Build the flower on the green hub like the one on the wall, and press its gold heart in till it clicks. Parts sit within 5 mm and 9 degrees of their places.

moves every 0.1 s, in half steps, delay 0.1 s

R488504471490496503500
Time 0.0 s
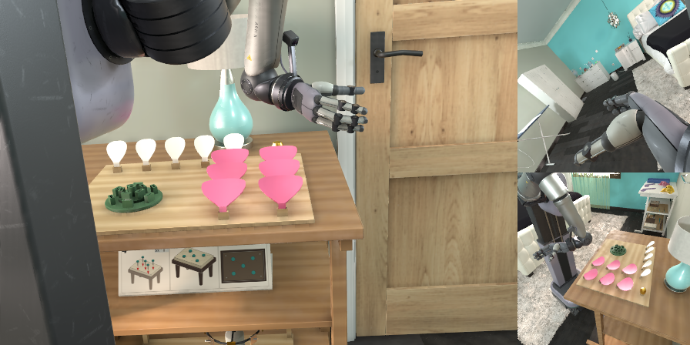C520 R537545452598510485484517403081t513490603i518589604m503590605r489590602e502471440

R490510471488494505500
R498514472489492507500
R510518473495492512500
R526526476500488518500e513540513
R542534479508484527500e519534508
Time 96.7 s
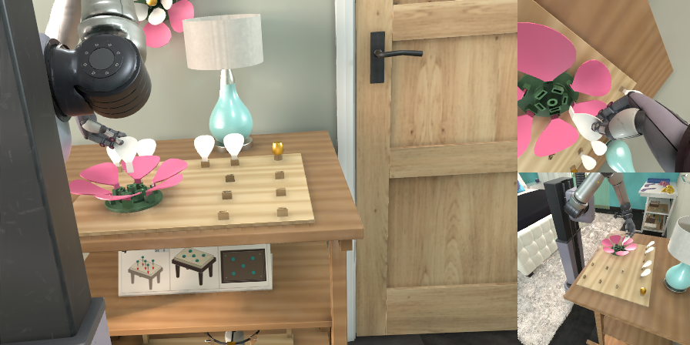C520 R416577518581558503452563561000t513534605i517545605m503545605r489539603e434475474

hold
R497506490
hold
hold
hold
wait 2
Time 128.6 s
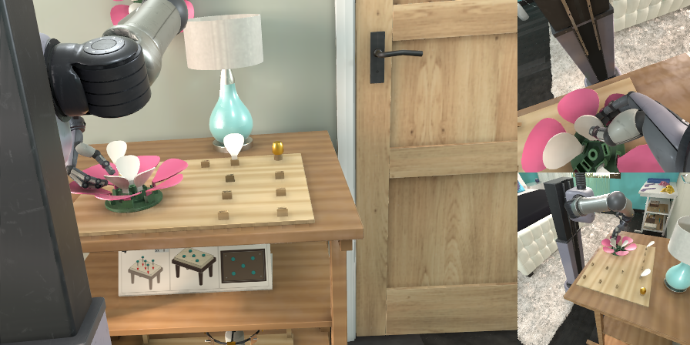C520 R415586494581558494451562439016t513525604i517555606m503553605r489551602e454507495

hold
hold
R503500484
hold
R503500486
R497496486
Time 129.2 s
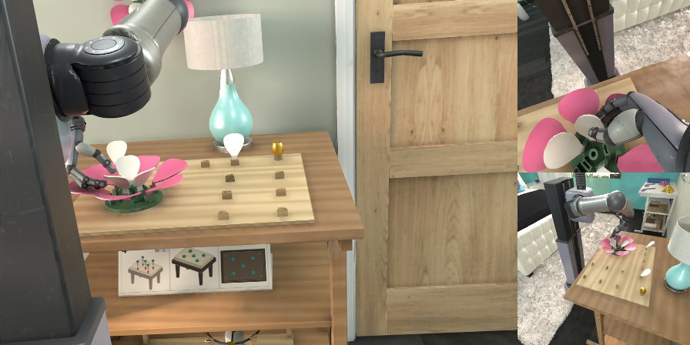C520 R415585494581558494451562439017t513524605i518555605m503554605r489555602e454507495

R489492487
R477484486
R467476485
R465472487498498500500e463524511
R473470488498502500500e471524510
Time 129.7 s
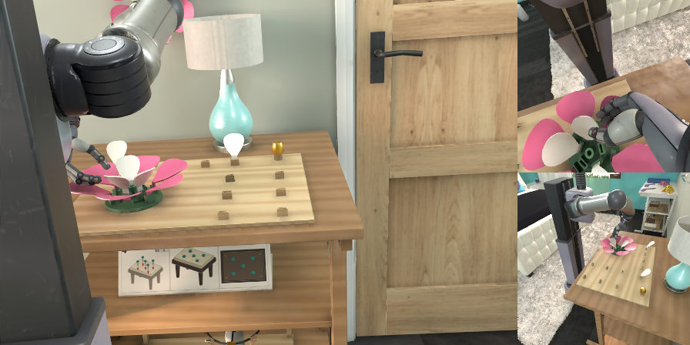C520 R411582495581558494451563440017t513524605i518555605m503554605r489555602e451506494

R485474491498508500500e483524509
R494478498500516498500e489526509
R500482502500526498500
R503486506498534498500
R505490510498538498500
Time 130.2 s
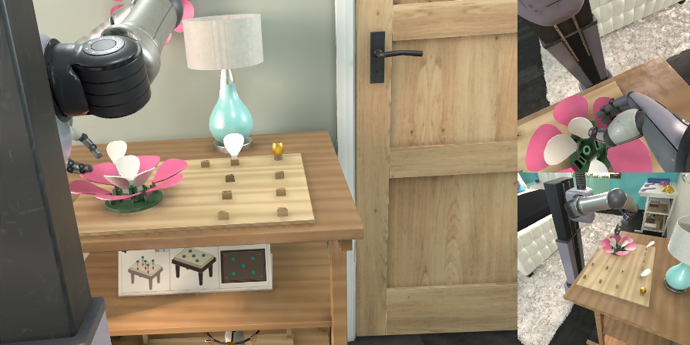C520 R408577498579559481441563449017t513524605i518555605m503554605r489555602e453505494

R507494513498540498500
R507496513498540496500
R507498511496538496500
R507500509496538496500
R508502505496536496500
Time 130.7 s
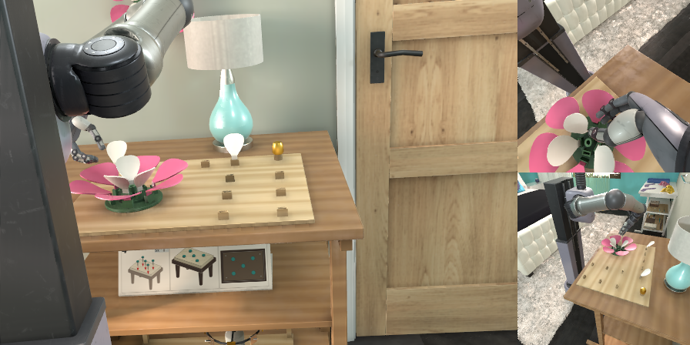C520 R409575506568559456428563473017t513524605i518555605m503554605r489555602e458505493

R508504503496536496500e482550519
R508506501494534496500
R506510499493534493500
R504510494493532493500
R503512490493532493500
